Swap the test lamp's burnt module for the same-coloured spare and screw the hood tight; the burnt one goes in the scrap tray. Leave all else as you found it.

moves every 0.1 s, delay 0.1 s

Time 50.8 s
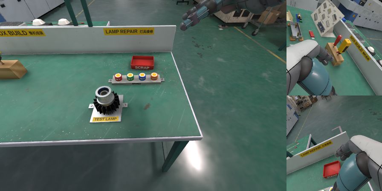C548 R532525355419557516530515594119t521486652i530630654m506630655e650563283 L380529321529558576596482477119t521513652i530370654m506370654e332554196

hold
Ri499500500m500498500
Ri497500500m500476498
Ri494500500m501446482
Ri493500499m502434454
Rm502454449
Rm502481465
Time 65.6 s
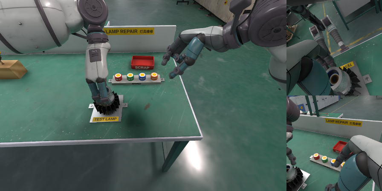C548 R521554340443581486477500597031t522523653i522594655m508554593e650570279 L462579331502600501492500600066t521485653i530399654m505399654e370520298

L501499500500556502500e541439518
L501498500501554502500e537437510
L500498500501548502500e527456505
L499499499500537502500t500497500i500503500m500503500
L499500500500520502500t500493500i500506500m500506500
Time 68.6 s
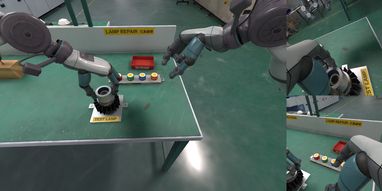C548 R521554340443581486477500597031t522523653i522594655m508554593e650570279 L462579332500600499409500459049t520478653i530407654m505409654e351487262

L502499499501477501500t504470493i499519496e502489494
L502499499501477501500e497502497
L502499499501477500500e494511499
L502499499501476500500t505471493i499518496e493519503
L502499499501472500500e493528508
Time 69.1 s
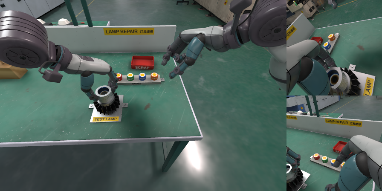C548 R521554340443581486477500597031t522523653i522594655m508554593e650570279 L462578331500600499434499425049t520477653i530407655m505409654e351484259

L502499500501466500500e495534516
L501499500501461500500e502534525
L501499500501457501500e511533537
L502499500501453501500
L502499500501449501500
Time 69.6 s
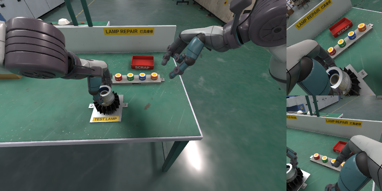C548 R521554339443581487477500597031t522523653i522594655m508554593e650570279 L462578331501600499496499400049t521477653i530407655m505409654e350500269

L503499500500446501500
L503499500500445502500e556484555
L502499500499445502500e556481547
L502499500499449502500t506471494i499520496e549484537
L502499500499456502500t505474495i499518497e542478525
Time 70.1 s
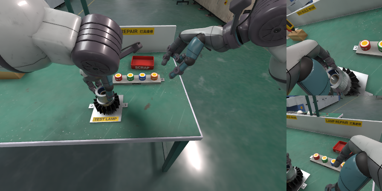C548 R521554340443581486477500597031t522523653i522594655m508554593e650570279 L462578331502600500580499440049t520477653i530406655m505408654e372495294

L502499500499471502500t502488499i500508499m500503500
Lt499500500i500501500m500500501
Lt499501500i500500499m500500499
L500500500500500500500t500501499m500500499
Lt500501500i500501500
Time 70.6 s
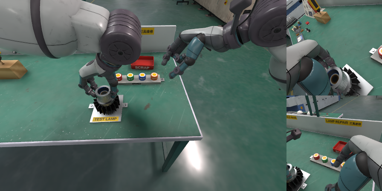C548 R521554340443581487477500597031t522523653i522594655m508554593e650570279 L462578331500600500596500471053t520478653i530404654m505407654e384490301

Lt500502500i500499501m500498500
Lt500507500i500495500m501494500
L501500500500507500500i500493500m501491500e499496497
L500500500500521500500t501504500i500495500m501494500
L499499500500535500500i500499500m500498500e477497481
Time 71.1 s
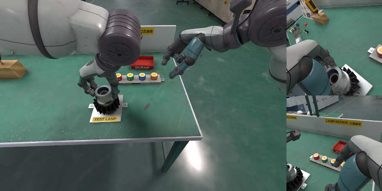C548 R521554339443581486477500597031t522523653i522594655m508554593e650570279 L463578331500600500593500464066t520485653i530398655m506399654e383490300

L499499500501547500500i500502500
L499499500501553500500e454506462
L499500499501555500500e446511453
L499499500500555499500
L499499500501552499500e450521447
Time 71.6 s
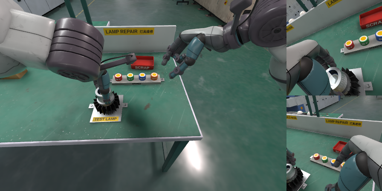C548 R521554340442581487477500597031t522523653i522594655m508554593e650570279 L463578331499600499533500406066t521485653i530399655m506398654e366491285

L498499500501549499500
L499499500501544499500e469517459
L499500501500540498500
L499500501500538498500e485509475
L499500501500535499500
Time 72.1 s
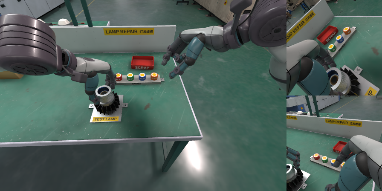C548 R521554340442581487477500597031t522523653i522594655m508554593e650570279 L462578331499600500454499411066t521485653i530399655m506398654e347500264

L500499501500533499500
L500500501500532499500e493521497
L499500501500532499500e493534502
L498501501499532499500e496540508
L499501501499533499500
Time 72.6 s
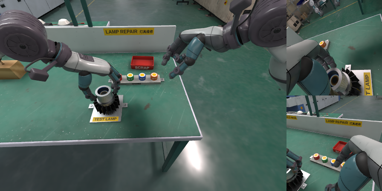C548 R521555340443581487477500597031t522523653i522594655m508554593e650570279 L462578331499600501412500452066t521485653i530399655m506398654e343508260

L500501500499535500500
L501500500499539500500
L501500500499543500500
L500500501499547500500e523510538
L500500501499552501500
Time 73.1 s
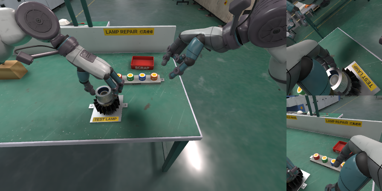C548 R521555340443581487477500597031t522523653i522594655m508554593e650570279 L462579331500600501402500519066t521485653i530399655m506398654e347519271

L501500501499555501500e535504547
L501500501499556501500e540499547
L501499500500556501500e542493544
L501500500500556502500e540491539
L501501500500556502500e541491536
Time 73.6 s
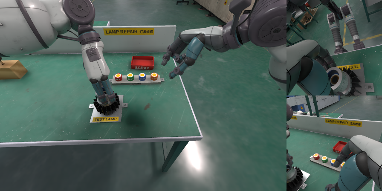C548 R521554340443581487477500597031t522523653i522594655m508554593e650570279 L462578331502600501462500592066t521485653i530399655m506398654e364521292

L501500501500556502500e541473530
Re500501499 L502499501500556502500e541447522
L501498500501555502500e539442515
L501498499501551502500e533448508
L499499499501545502500t500499501e522464503
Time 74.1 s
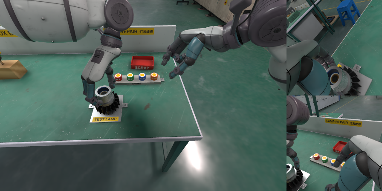C548 R521554340443581486477500597031t522523653i522594655m508554593e649571279 L462579332502600500556499583066t521485653i530399655m506398654e383504305

L499499500501530502500t500496501i500504500m500504501
L499499501501513501500t500492500i500508500m500507501
L500500501500503501500t500490500i500510500m500510501
Lt500491500i500501500m500506500
Lt500502500m500506500
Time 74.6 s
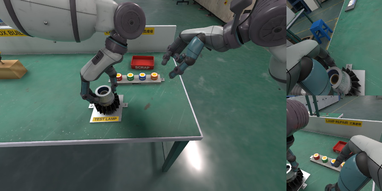C548 R521554339443581487477500597031t522523653i522594655m508554593e650570279 L462578331500600500582500558052t521478654i530405655m506407655e389495306

L500500500t500493499i500508499m500503499
Lt501479495i500518497m500508497
L500500500500489500500t503466491i499525495m501512496e499498499
L500500500500473500500t503466491
L500500500500458500500i499525494m501512497e490504495
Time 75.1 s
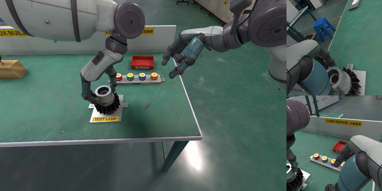C548 R521554340443581487477500597031t522523653i522594655m508554593e650571279 L462578332500600500575500566049t521476653i530406655m506408654e389495306

L500500500500449499500t502468492i499524495e481504489
L500500500500446499500t502470492i499522495m500511497e476504485
L500500499500445499500t502471493i499521495m500510497e470505480
L500500499500445499500t502473494i499520496m500509498e466504475
L500499500500445499500t502474494i499518496e459513470
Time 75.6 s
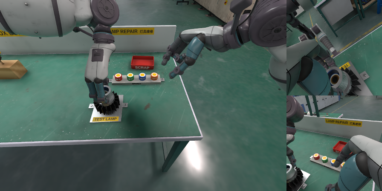C548 R521554339443581487477500597031t522523653i522594655m508554593e650570279 L462578331499600501492499600049t522477653i531407655m505409654e379496300

L500499499500445499500
L500500499500445498500t501475495i499517497m501508498
L500499499500445498500m501507498e459502455
L500499499500445499500e465493454
L500500499501448499500e472488456
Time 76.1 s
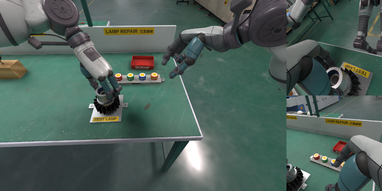C548 R521554340442581487477500597031t522523653i522594655m508554593e650571279 L462578331499600499412499547049t521478653i531407655m506409654e359501282

L501500499501453499500e479484461
L501499499501458499500e488478468
L501499499501466499500e495474475
L501499499501472499500
L501499499501475500500
